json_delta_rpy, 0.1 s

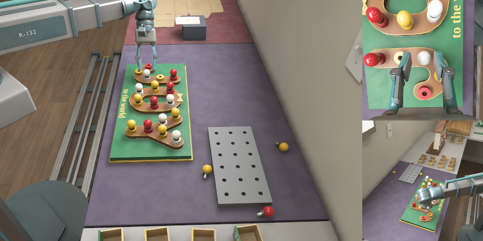R 549 -180 849, -36 -34 -87, -69 73 0, 39. Base. Camera -62 -899 1457, 54 49 -69, 67 -74 0

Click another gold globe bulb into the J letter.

{"arm": {"position": {"x": 2.1, "y": -21.1, "z": 5.7}, "rotation": {"roll": 1.2, "pitch": -0.5, "yaw": 1.2}}}
